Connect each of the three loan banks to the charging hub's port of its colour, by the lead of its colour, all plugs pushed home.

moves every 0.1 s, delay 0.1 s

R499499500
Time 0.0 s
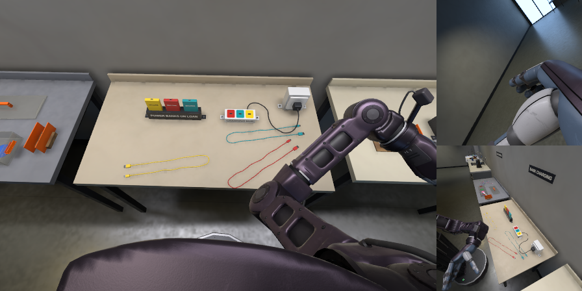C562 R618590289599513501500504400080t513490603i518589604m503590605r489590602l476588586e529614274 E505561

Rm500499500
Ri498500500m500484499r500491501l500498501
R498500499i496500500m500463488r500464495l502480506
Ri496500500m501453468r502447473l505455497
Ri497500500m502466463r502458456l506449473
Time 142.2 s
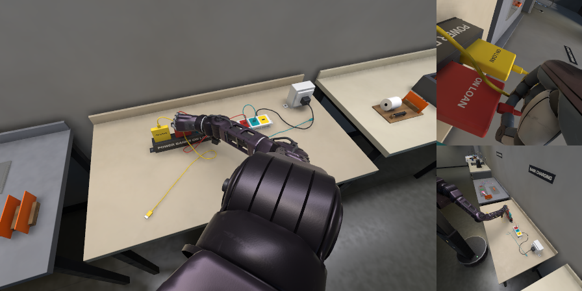C553 R461645391457535583410490458000t513530589i516547591m506538553r492535548l482534543e538607316 E439553

R502505500498500506500
R502506500498500506500
R502507500498500505500
hold
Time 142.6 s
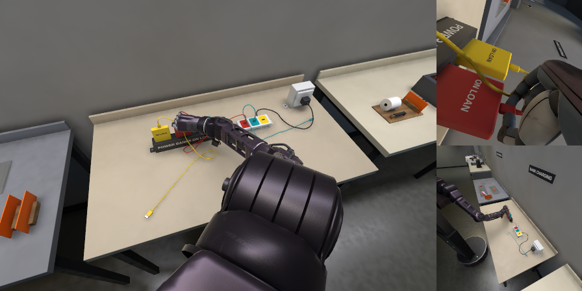C553 R462646391454534582411482458000t512530589i515547591m506538553r491535547l482535543e536609314 E439553

R501506500
hold
hold
hold
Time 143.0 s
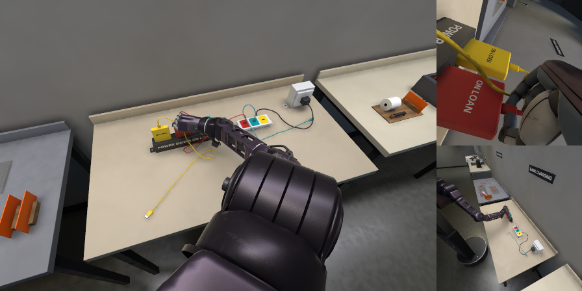C553 R462646391454534582411480458000t511531589i515548591m506538553r491535547l482535543e535610314 E439553

hold
R501506500
R501507500
R501508500
R502508500
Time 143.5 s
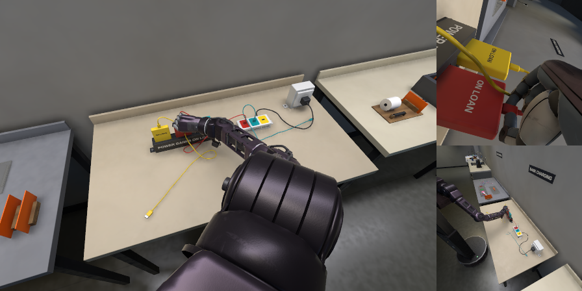C553 R462647392453533582412480458000t510531588i515548591m506538553r491535547l482535543e534610314 E439553

R502508500
hold
hold
R501507500
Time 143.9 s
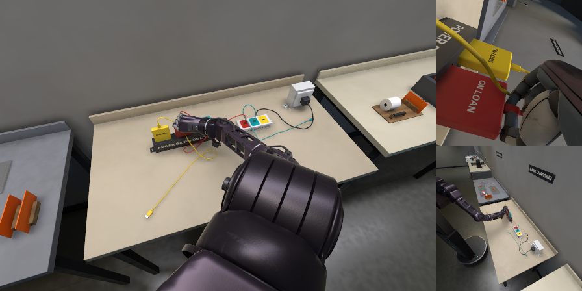C553 R462647392453533582412480458000t510532588i515549592m506538553r491535547l482535543e534610314 E439553

hold
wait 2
Rt506513493i504483489r500501500
R500505499t505506498i502491495m500499504r500500501l500500501
R500504499t504497502i500501499m500500506r500499506l501499504
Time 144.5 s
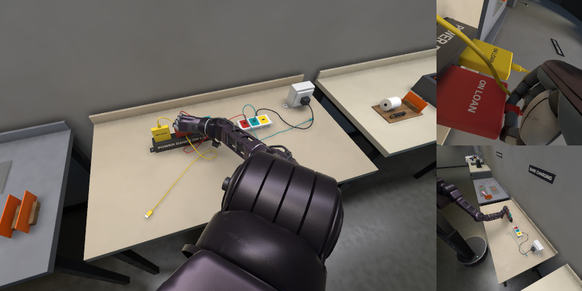C553 R462647392454534582412480458000t510532588i515549592m506538553r491535547l482535543e534610314 E439553

R500503500t504494502i499505500m500499508r500498507l501498506
R499500500t504494502m500500505
R499497499t504494502i500503500m500500502l500499503
R499495499501500498500t504494502m500500501r500500502
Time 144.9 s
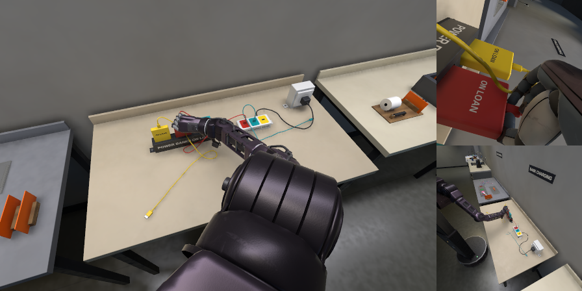C553 R462647391454534582411480458003t512529589i515553592m506536561r491534554l482533548e535610314 E439553

R500493500502500497500l500500501
R499491499502500494500i500499500
R498491498503500492500t499500500
R498492498503500492500t499502500
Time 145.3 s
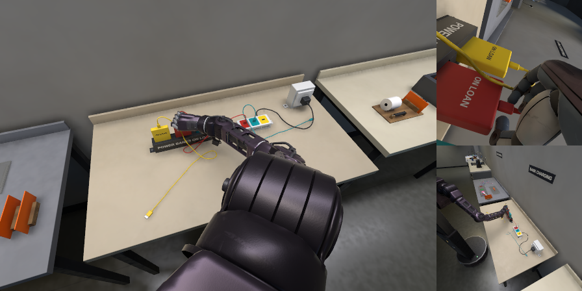C553 R462645391456535583410485458010t516523591i515554592m506536562r491534556l482533550e538608315 E439553

R498493499502500493500
hold
Rt499501500
hold
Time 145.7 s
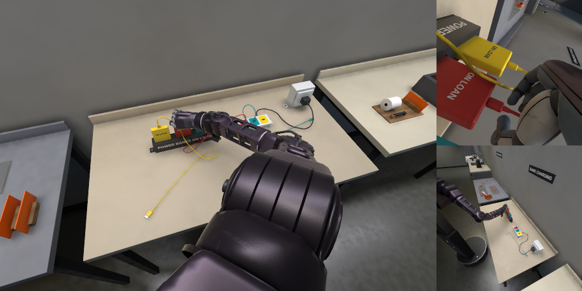C553 R461642391459537584409495458007t515525591i515553592m506536562r491534556l482533550e541603318 E439553

hold
Rt500504499i501495500
hold
Ri500495500
Rt500502500i500495500
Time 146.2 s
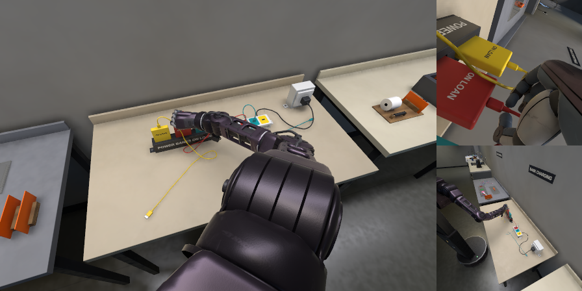C553 R461642391459536584409495458001t515529590i516549592m506536562r491534556l482533550e541603318 E439553

Rt500502500i501495500
Rt500503500i501495499
Rt500504500i501495499
Rt500504500i501495499
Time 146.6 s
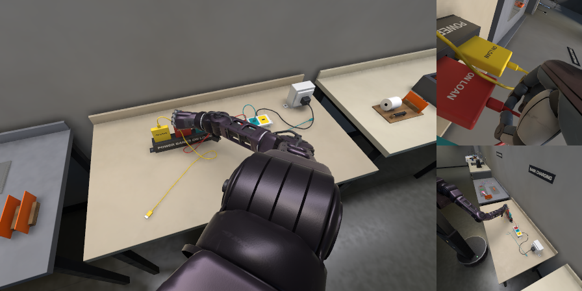C553 R461642391459536584410495458000t515531590i516544592m506536562r491534556l482533550e541603318 E439553

Rt500504500
Rt500501499i500498499
Rt500506496i500494495m500500499r500500499l500500499
Rt501509495i501491494m500500497r500500497l501500498
hold
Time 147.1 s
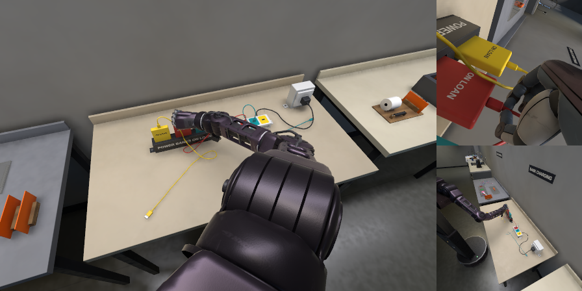C553 R461642391459536584410495458000t515532590i516541591m506537561r491534555l482533549e541603318 E439553

R499500499m500500497l501500498
R499501499m500500497r500500498l501500498
R500503499r500500498l500500498
R500504500m500500497r500500498l500500498
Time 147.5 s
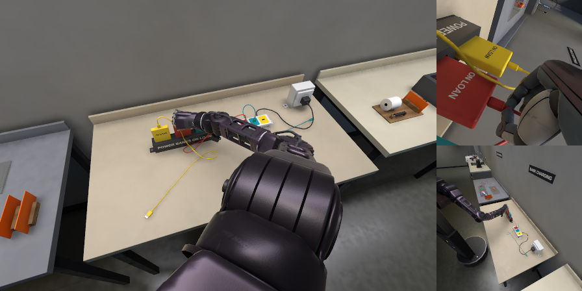C553 R461643391459536584410495458000t514533590i516541591m506537557r492534552l483533547e541603318 E439553

R501506500t502510495i502492494r500500498l500500498
R501508501t502511494i502490493m500500498r500500498
R501509501t503513493i503489492m500500498r500500498l500501498
R501510501t503514492i503488491m500501498r500501498
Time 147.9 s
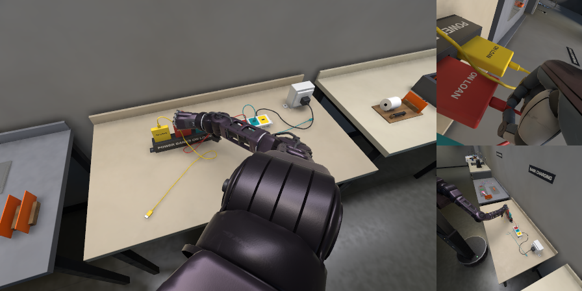C553 R461643392459536584410494458000t513534590i516540591m506537555r492533550l482533545e540604319 E439553

R501511501500500499500t504515491i503486490
Rt504516490i503486489r500501499l500501499
Rr500501499
hold
R501512500r500501499l500501500
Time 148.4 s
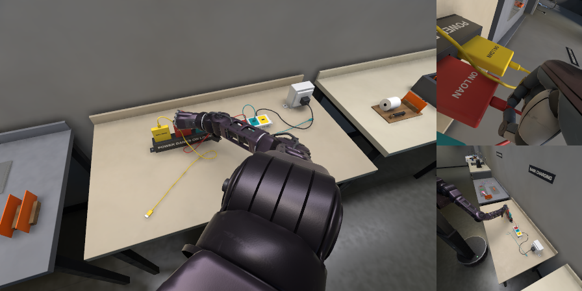C553 R462643393458536584410494458000t513535590i516541591m506538553r492535548l482534543e539604319 E439553

hold
R500511500r500501499
R500509500
R500506500
R500503500
R499499500
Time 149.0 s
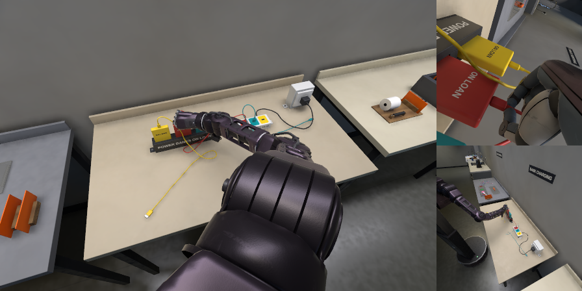C553 R462643392458536584410494457000t513535590i516541591m506538553r492536547l482535543e540604319 E439553

R499497499
R499495499
R499495499i503485488
hold
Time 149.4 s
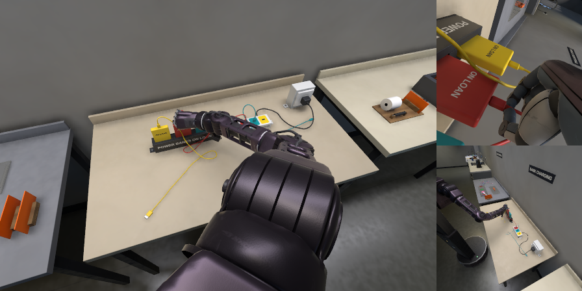C553 R462642391459537583410495458000t513535590i517541591m506538553r492536547l482535543e541603318 E439553

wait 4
R500499499
hold
R501499499
hold
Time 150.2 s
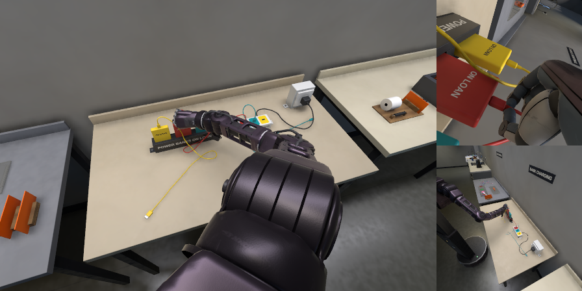C553 R462642391459536584410495458000t513535590i517541591m506538553r492536547l482535543e542602318 E439553

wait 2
Rt504513492i503488490r500500501
Rt503503497i501498496m500499504r500499503l500500502
Rt502492500i499510500m500500505r500498507l501497504
Rt501488502i498515501m500498507r500499504l501498506
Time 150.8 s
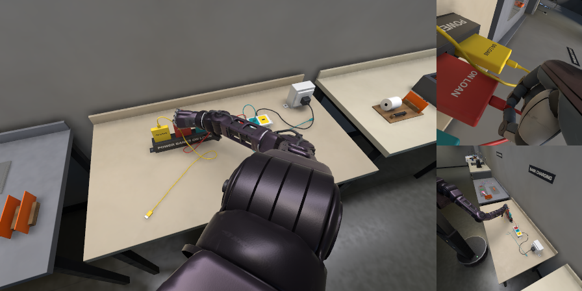C553 R462642391459536584410495458000t513534589i517542590m506537555r492535549l482535544e542602318 E439553

Rt501489503i497515502m499500506
R499498498t500494501i497513502r500500502l500500503
Rt500497500i497510501
Rt500498499m500500501
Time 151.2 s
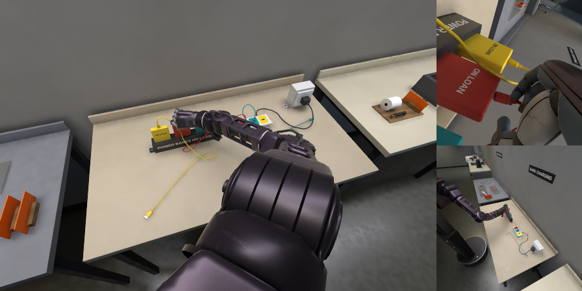C553 R462642391459536584409495458009t514524591i515554591m505537562r492534554l482533550e542602318 E439553

Ri498508501r500500502
hold
R498494495
R500491491i499504501
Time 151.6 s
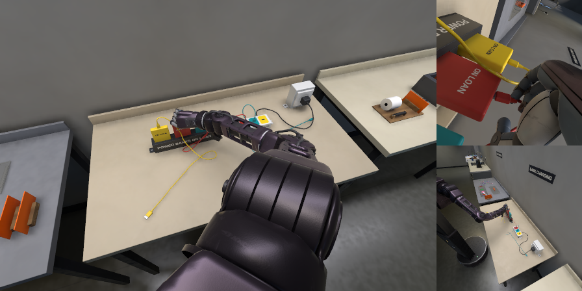C553 R462642391459536584409495458011t514522590i514556591m505537563r492534555l482533550e542602318 E439553

R503485485t500505498i500497499m500500498r500500499l500500499
R507479478t500510497i501492497m500500497r500500497l500500498
R510474472t500500501i500501500m500500501r500499500l500500501
R512472468m500500502r500500501l500500501
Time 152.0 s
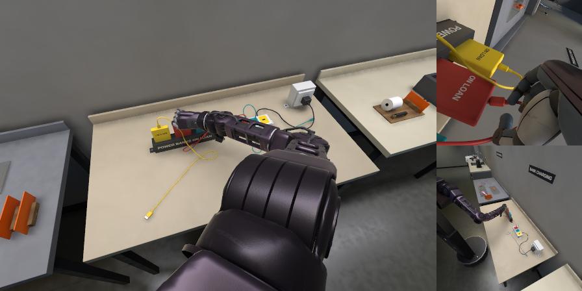C553 R465636384459536584409495458003t514528589i515552591m505536561r492534554l482533549e552597316 E439553

R514477470
R509486482i499503500
R504493492t500499500
Ri499501500
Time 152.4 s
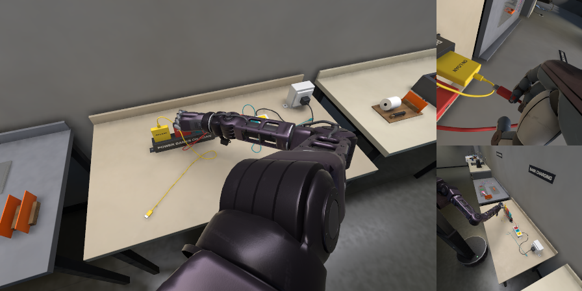C553 R469629377459536584410495458010t514523591i514557591m505536563r492534555l482533550e559591316 E439553

hold
hold
Ri500499500
hold
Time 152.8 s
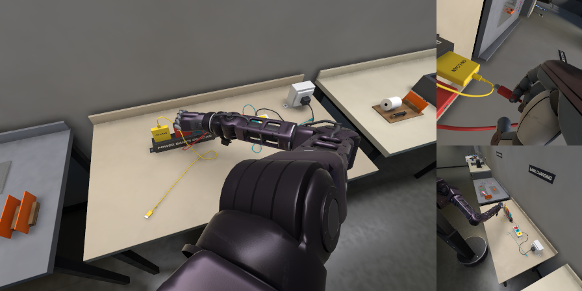C553 R469629376459536584410495458011t514523591i514557591m505536563r492534555l482533550e560591315 E439553

Ri500498501
hold
Ri500499500
hold
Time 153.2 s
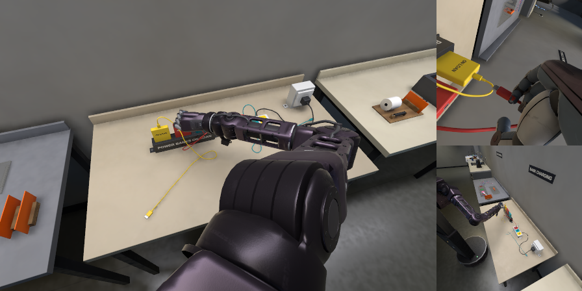C553 R469629376459536584410495458010t514523591i514556592m505536563r492534555l482533550e560591315 E439553

Ri500499499
hold
hold
hold
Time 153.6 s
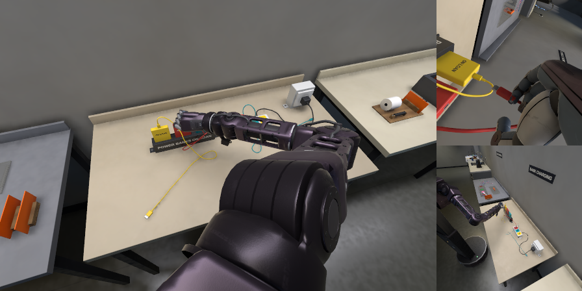C553 R469629376459536584410495458010t514523591i514555592m505536563r492534555l482533550e560591315 E439553

hold
R502501498
R505504497500499500500
R510507495499497499500i500501500
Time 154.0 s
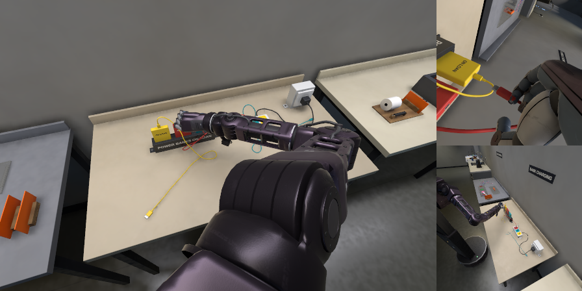C553 R470630376458536583410495457010t514523591i514555591m505536563r492534555l482533550e561591314 E439553

R515510493499496499500
R520514491499496498500
R523517490499495498500
R524518489498494498500
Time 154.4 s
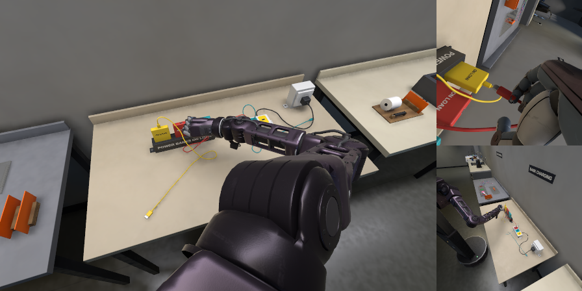C553 R477634373455538581412496453010t514523591i514556592m505536563r492534555l482533550e563593310 E439553

R524519489498494499500
R523519491498495499500i500499500
R522520493499495498500
R519520495499495498500
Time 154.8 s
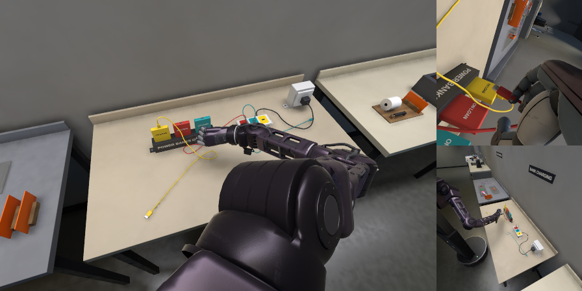C553 R488643369448541575417496445010t514523591i515556592m505536563r492534555l482533550e566597302 E439553

R517520496499496499500
R517521496498497499500
R517521496498497498500i499500500
R516521497499496498500
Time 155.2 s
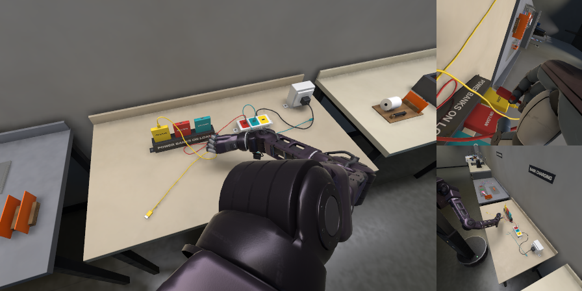C553 R494651367445543572419496441010t514523591i514556592m505536563r492534555l482533550e565599300 E439553

R516521497499496499500
R516521497499496499500
R516520497499497498500
R513517497499497498500
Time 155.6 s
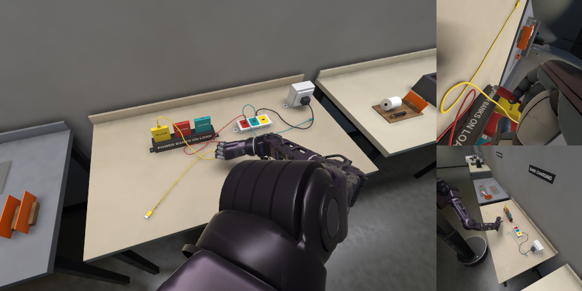C553 R502661366442545568423497436010t514523591i514556592m505536563r492534555l482533550e562602300 E439553

R511514498499497499500
R507510499
R504506499
hold
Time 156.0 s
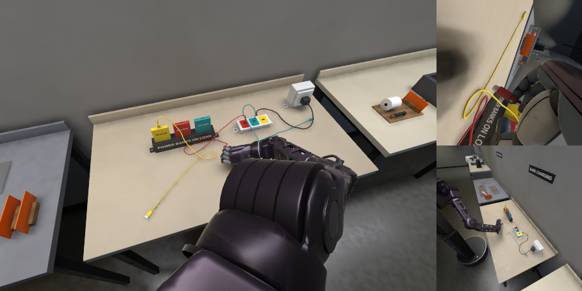C553 R506665366440546566425497434010t514523591i514556592m505536563r492534555l482533550e559603302 E439553

R500500499500500499500
hold
hold
hold
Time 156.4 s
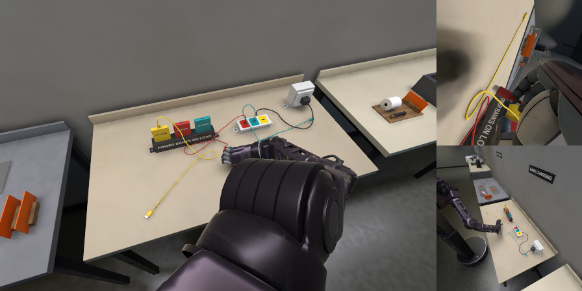C553 R506666365441547565425497434010t514523591i514556592m505536563r492534555l482533550e559604302 E439553

hold
R498500500
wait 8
Ri500500499
hold
hold
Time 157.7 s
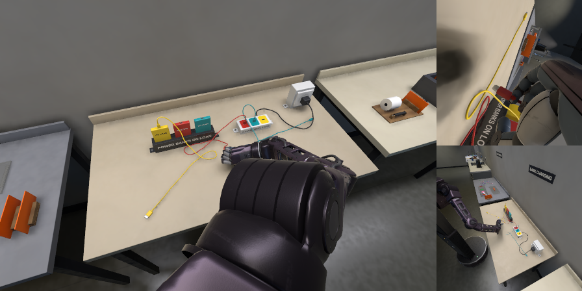C553 R506666366441547565425497434010t514523591i514556591m505536563r492534555l482533550e559604302 E439553

hold
hold
Ri499500501
hold
hold
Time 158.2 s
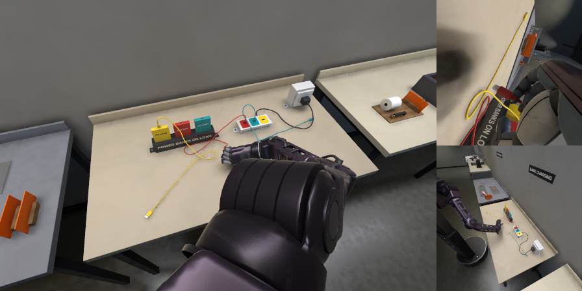C553 R506666366441547565425497434010t514523591i514556591m505536563r492534555l482533550e559604302 E439553

hold
hold
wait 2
R499500499498502501500
R500500498495504501500
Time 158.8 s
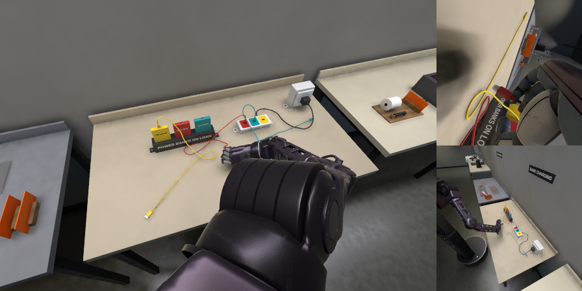C553 R506666366441547565425497434010t514523591i514556592m505536563r492534555l482533550e559604302 E439553

R501501497490508502500
R501501497486512503500i500500499
R501502496484514504500
R501502496483515504500
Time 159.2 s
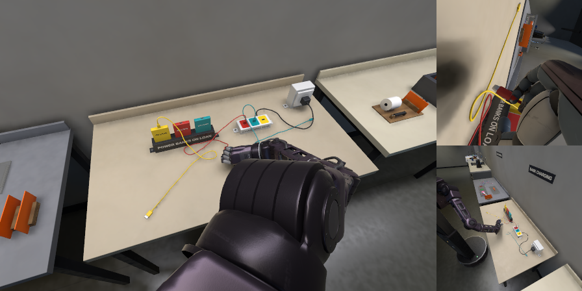C553 R507666365446553565419487443010t514523591i514556592m505536563r492534555l482533550e560604300 E439553

R501502496483515504500
R502502496483514504500
R502502496483514504500
R502502496482515504500
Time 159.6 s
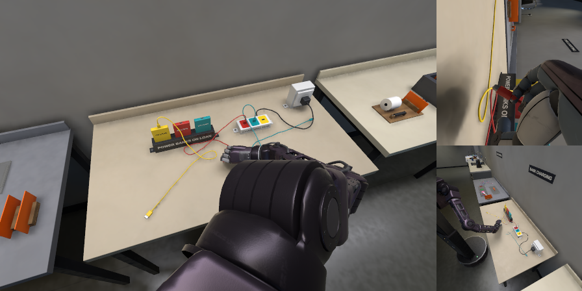C553 R508668363456566561410471466011t514523591i514556591m505536563r492534555l482533550e563603297 E439553

R501502496483515504500i500500501
R502502496483515504500
R501502497483514504500
R502502497483514504500i500499500
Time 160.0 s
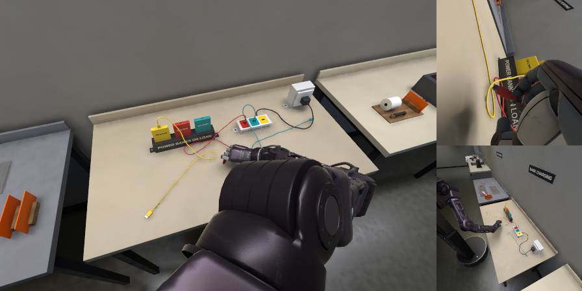C553 R509669362463578551408460495011t514523591i514556592m505536563r492534555l482533550e565601295 E439553

R502502497483515504500
R502502497483515504500
R502502497483514504500
R502503497483514504500
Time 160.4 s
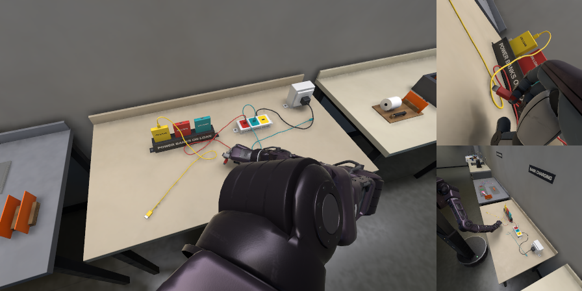C553 R511671360468588536414457528010t514523591i514556592m505536563r492534555l482533550e568598296 E439553

R502504497483514504500
R502505497483515504500
R502506497483515504500
R502507497483515504500
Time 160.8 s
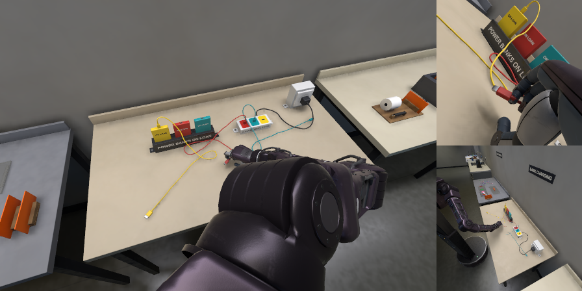C553 R512673359468592522423462551010t514523591i514556592m505536563r492534555l482533550e569596297 E439553

R503506497483514504500i500500499
R503507497483514503500
R502507497485513503500
R501507497487511503500i499500500
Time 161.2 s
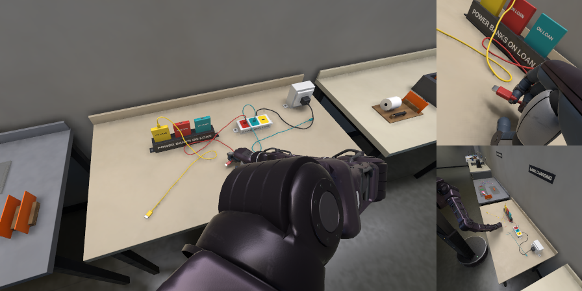C553 R513676357466594504440475576010t514523591i515556591m505536563r492534555l482533550e569594301 E439553

R501506498491507502500
R500505499496504501500
R500505499
R499503499
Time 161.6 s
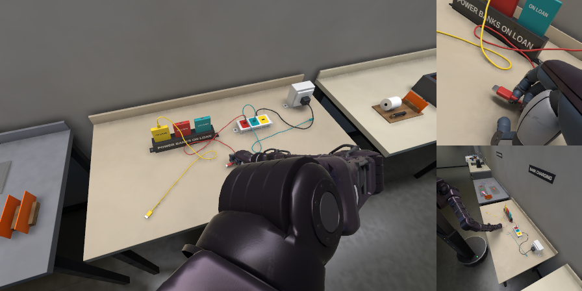C553 R514678356463593497448482584010t514523591i514556592m505536563r492534555l482533550e568594302 E439553

R499501500
hold
hold
hold
hold
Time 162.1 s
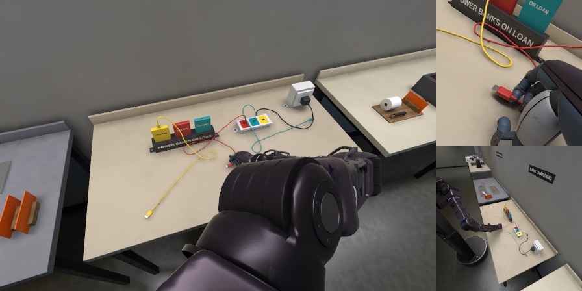C553 R514679356463593497448482584010t515523591i514556592m505536563r492534555l482533550e568594302 E439553

hold
hold
hold
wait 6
Rt500505500i500495500
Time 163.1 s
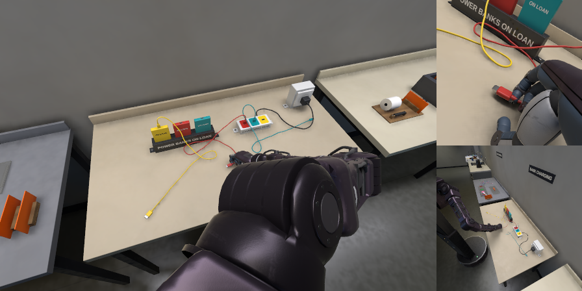C553 R514679356463593497448482584010t515523591i514556592m505536563r492534555l482533550e568594302 E439553

hold
Ri501495500
Ri501495500
hold
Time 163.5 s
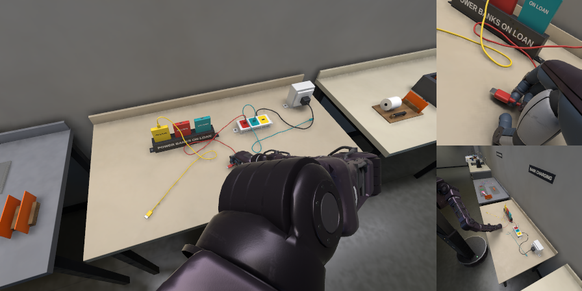C553 R514679356463593497448482584003t515528591i515551592m505536563r492534555l482533550e568594301 E439553

Rt500501500
Rt500499499i500498499
Rt500502498i500495497m500500498r500500499l500500499
Rt501505497i501492496m500500497r500500497l501500498
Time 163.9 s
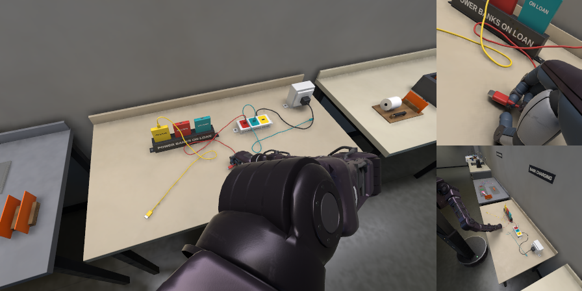C553 R514679356463593497448482584001t515529590i516547591m505536562r492534555l482533550e568594302 E439553

hold
Rt501505499m500500497r500500498l501500498
Rt499500502i499505503m500500502r500500502l500500502
Ri499507504m500500502r500500502l500500502
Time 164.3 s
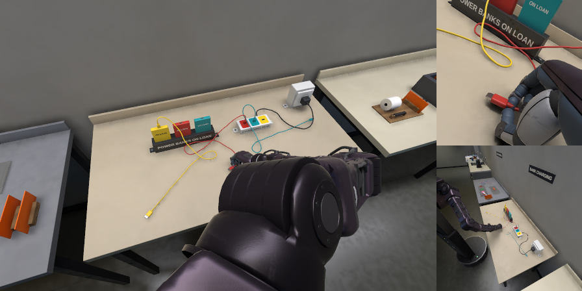C553 R514679356463593497448482584000t515533588i516542589m505536558r492534552l483533548e568594302 E439553

Ri499507503m500501503
Rt500499501m500500502r499500501
hold
Rr500500501
